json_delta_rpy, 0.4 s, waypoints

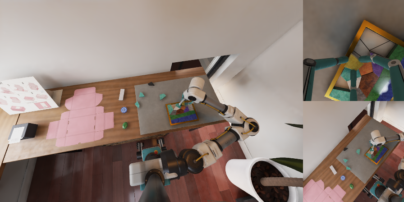R 463 -344 906, 1 1 -100, -100 4 -1, 27, tips 0 -20 198, 17 10 199, -18 10 199. Base. Camera 175 -20 1725, 40 -6 -92, -17 -99 -1

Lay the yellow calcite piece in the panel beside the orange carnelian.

{"arm": {"position": {"x": -1.6, "y": -3.1, "z": -2.2}, "rotation": {"roll": -0.5, "pitch": 0.3, "yaw": 0.9}, "grip": 0.07, "thumb": {"thumb_x": 0.0, "thumb_y": 7.5, "thumb_z": -2.1}, "index": {"index_x": -14.9, "index_y": -6.1, "index_z": -5.0}, "middle": {"middle_x": 15.1, "middle_y": -7.1, "middle_z": -5.0}}, "base": {"forward": 0.0, "left": -0.2, "turn_left": 0.0}}
